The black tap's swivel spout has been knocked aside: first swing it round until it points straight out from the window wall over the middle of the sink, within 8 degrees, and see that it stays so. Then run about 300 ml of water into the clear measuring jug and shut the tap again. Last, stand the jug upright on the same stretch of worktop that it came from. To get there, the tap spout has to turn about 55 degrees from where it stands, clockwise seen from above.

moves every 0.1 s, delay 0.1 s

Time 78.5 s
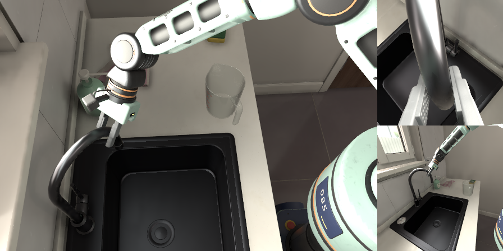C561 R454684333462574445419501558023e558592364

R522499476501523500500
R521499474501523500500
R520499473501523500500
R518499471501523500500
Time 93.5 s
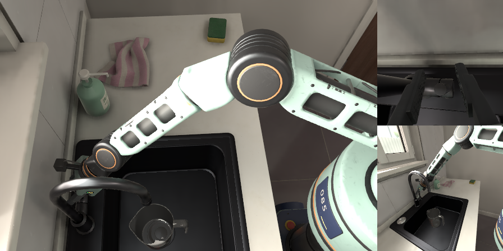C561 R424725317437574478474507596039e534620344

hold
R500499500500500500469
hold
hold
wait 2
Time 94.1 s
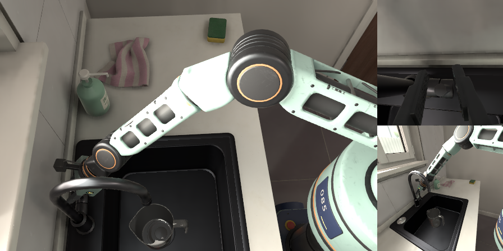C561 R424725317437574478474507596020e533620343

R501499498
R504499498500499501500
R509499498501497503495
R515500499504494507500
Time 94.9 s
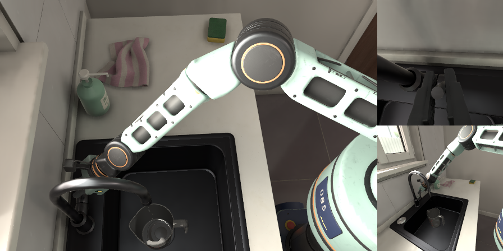C561 R428725318432569475467500594011e537622354

R515505499509491506500
R512504499508494504500
hold
hold
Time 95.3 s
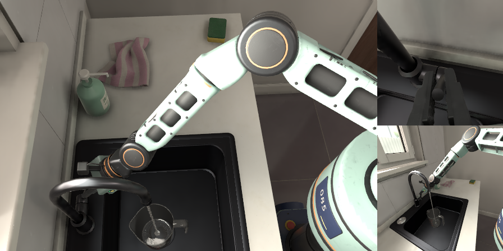C561 R431726318428564473458491590011e540624361

hold
hold
hold
hold
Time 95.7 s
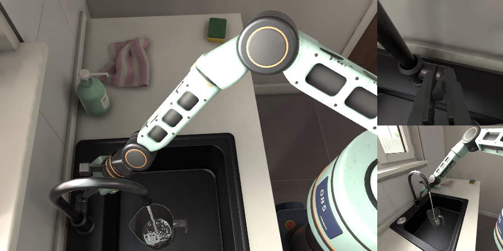C561 R432726318428564473457489590011e540624362

hold
hold
hold
hold
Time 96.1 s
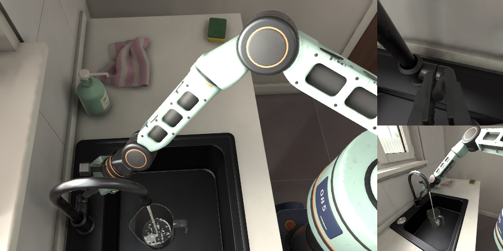C561 R432726318428564473457489590011e540624362

hold
hold
hold
hold
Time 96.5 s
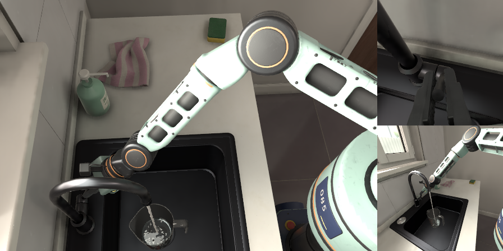C561 R432726318428564473457489589011e540624362

hold
hold
hold
hold
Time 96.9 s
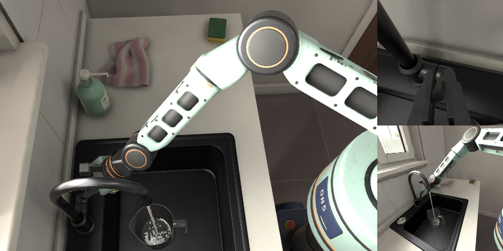C561 R432726318428564473457489589011e540624362

hold
hold
hold
hold
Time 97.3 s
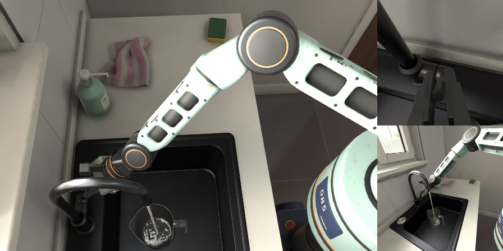C561 R432726318428564473457489589011e540624362

hold
hold
hold
hold
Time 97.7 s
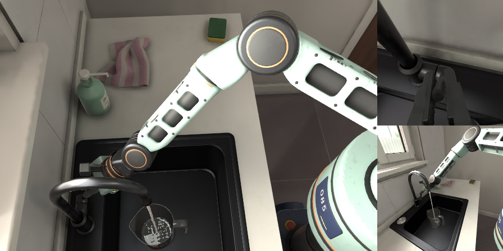C561 R432726318428564473457489589011e540624362

hold
hold
hold
hold
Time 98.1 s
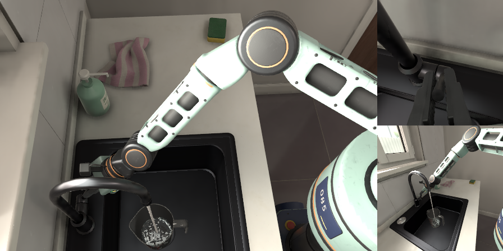C561 R432726318428564473457489589011e540624362

hold
hold
hold
hold
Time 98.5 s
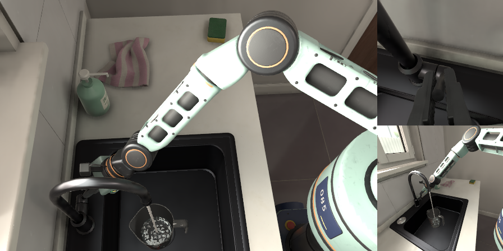C561 R432726318428564473457489589011e540624362

hold
hold
hold
hold
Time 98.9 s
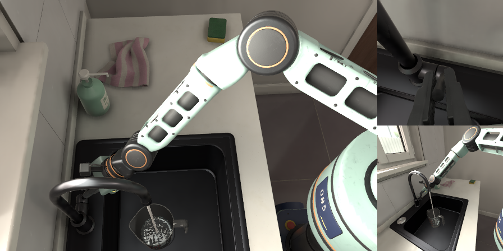C561 R432726318428564473457489589011e540624362

hold
hold
hold
hold
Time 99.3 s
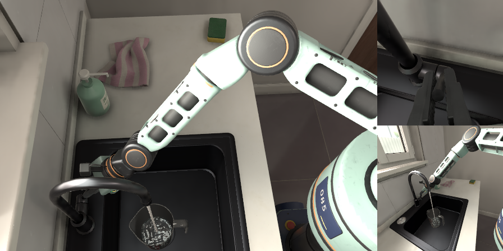C561 R432726318428564473457489589011e540624362

hold
hold
hold
hold
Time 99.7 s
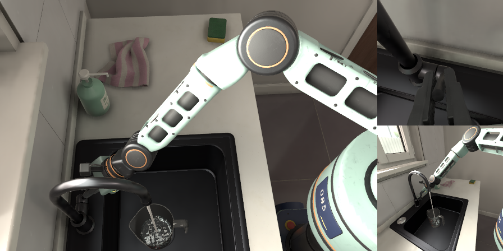C561 R432726318428564473457489589011e540624362

hold
hold
hold
hold
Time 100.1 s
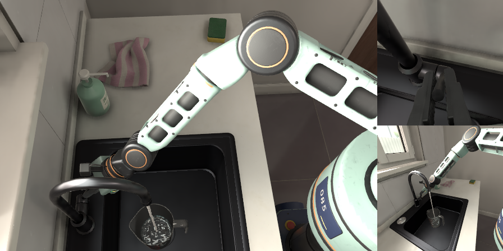C561 R432726318428564473457489589011e540624362

hold
hold
hold
hold
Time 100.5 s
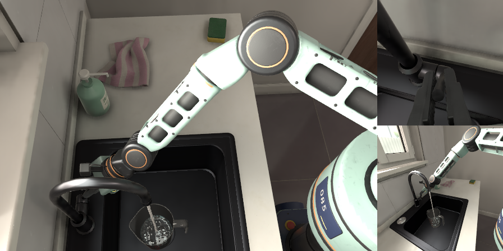C561 R432726318428564473457489589011e540624362

hold
hold
hold
hold
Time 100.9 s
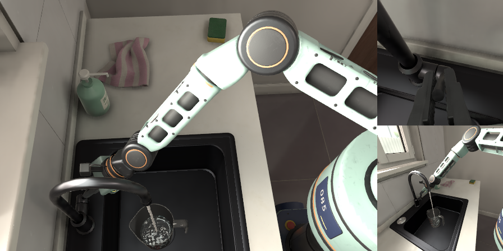C561 R432726318428564473457489589011e540624362

hold
hold
R502501499500503497500
R499500499498505494500
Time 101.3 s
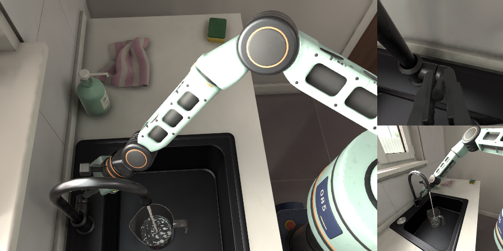C561 R432726318428564473457489589011e540624362

R493499499495509491500
R486497498492511488500
R480496498491512487500
R476496497491512489500
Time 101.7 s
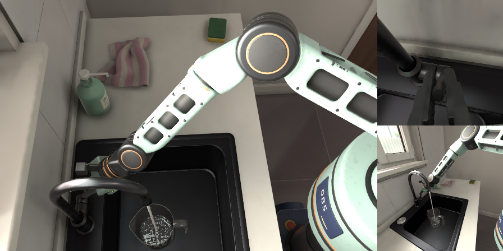C561 R431726318431568476463495593011e538621355

R474497497492509492500
R476498496493507496500
R483499497495505498500
hold
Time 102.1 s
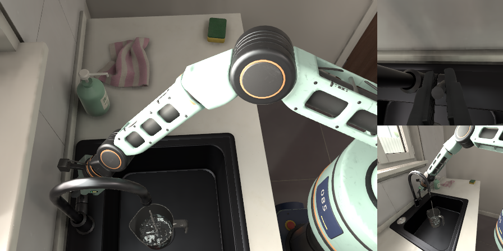C561 R425725318437575479473505596011e534619343

hold
hold
hold
hold
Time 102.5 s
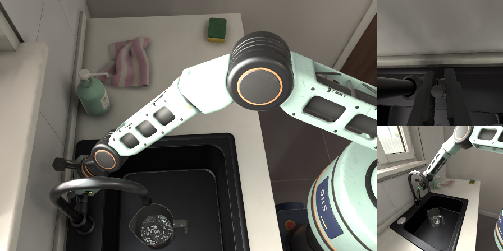C561 R424725318438575479475507597011e533620342

R500500500500500500500
hold
hold
hold
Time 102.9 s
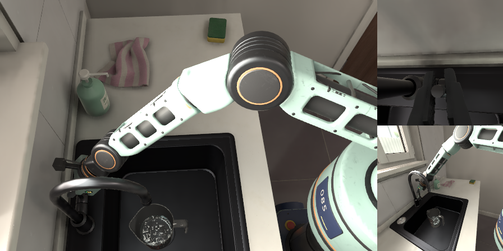C561 R424725318437575479476507597011e533620342

hold
hold
hold
hold
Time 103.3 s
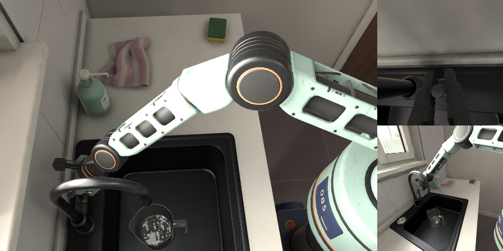C561 R424725318437575479476507597011e533620342

R500500500500500500525
hold
hold
hold
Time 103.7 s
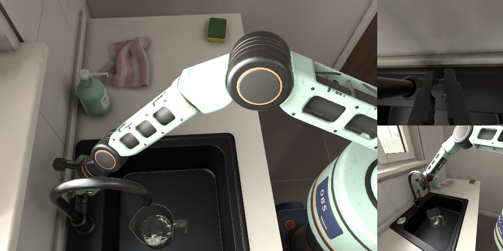C561 R424725318437575479476507597014e533620342

R501499500
R503494500499500501500
R508487501
R519479505499499501500
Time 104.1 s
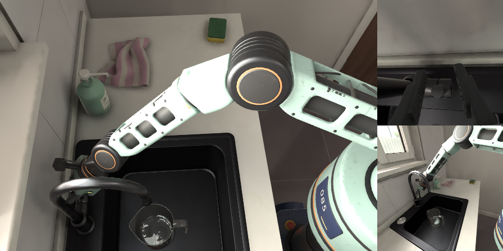C561 R424725318437575479476507597036e533619342

R534471509500497501503
R548472515502495501500
R560478520503493501504
R567489522504492501500
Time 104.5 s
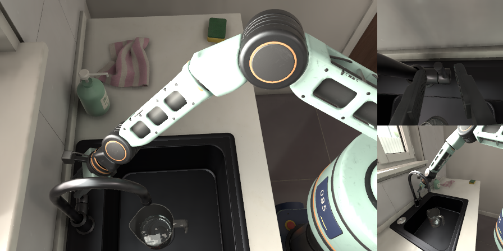C561 R434717321437574477473506596038e542607352

R570498521504492501500
R571508519504492500500
R571517516503494500500
R569527512502496499500e527502536
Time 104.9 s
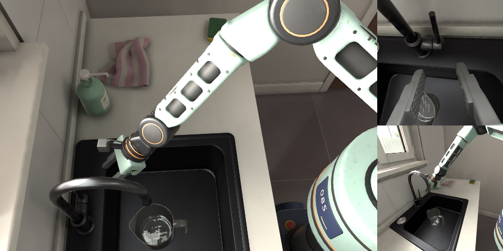C561 R452716328438574476466502594040e551602364

R567534508502498498505e520508530
R564539501501501497500e511512521
R561543494501503497508
R556546485501507497500
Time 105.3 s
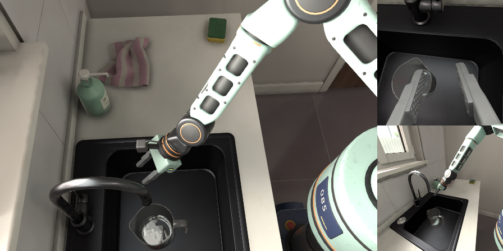C561 R473725331439576476463500593040e558604375

R549546475501510497511
R541546464501513497500
R533544457501515497503
R526539456501515497500e460535468
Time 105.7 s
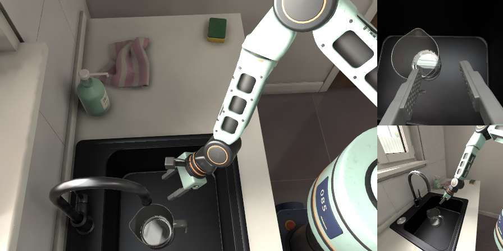C561 R489739325440578482472500596051e554611375

R522534458501514498500e462534465
R517527466501511498500
R513520473500509499500
R508513483500506499500
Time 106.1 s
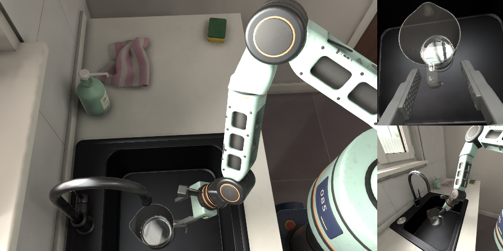C561 R497751312440579492486500599054e542622365

hold
R502503496
hold
hold
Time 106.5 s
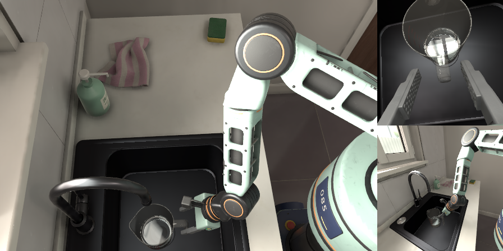C561 R499754308440580495492500600054e539626361

hold
R499509500
R497520500500500500494
R494536500
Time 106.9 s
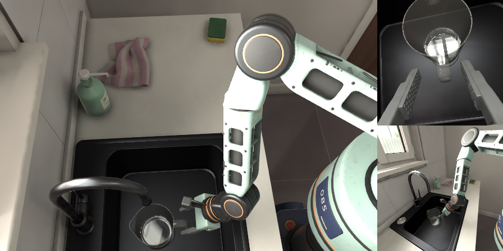C561 R499755308440580495492500600054e539627361

R491547500500501500490
R488550500
R485547500500501500494
R485536499
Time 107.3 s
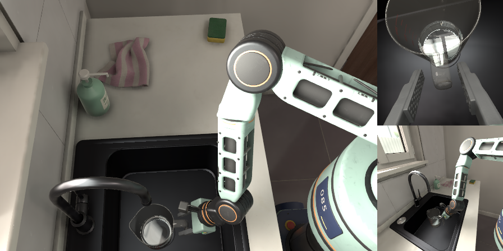C561 R496767308440580495492500600044e537639361

R487526499
R491515500
hold
hold
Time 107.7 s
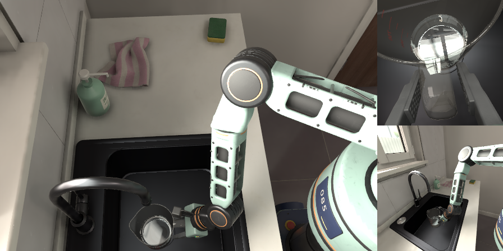C561 R492777308440580496493500600043e535648359

R499501500500500500460
R500501499500500500460
R500500499500500500460
hold
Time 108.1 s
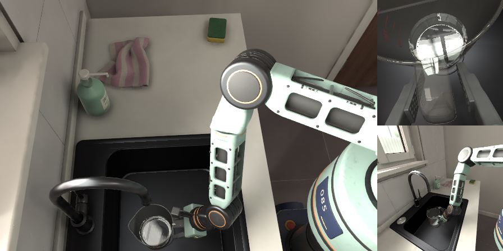C561 R491778308440580496493500600042e535649359

R500499500500500500474
hold
hold
hold
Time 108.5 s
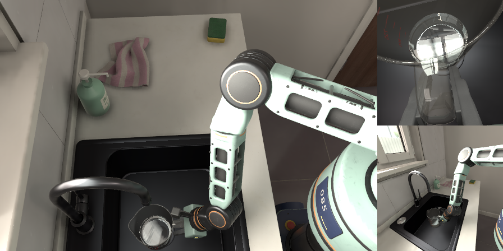C561 R491778308440580496493500600022e535649359

hold
hold
hold
hold
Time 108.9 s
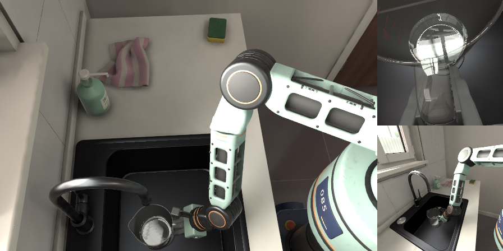C561 R491778308440580496493500600022e535649359

R500491500
R500482500e500482499
R501467502e502468501
R501454505500501502500e505457503
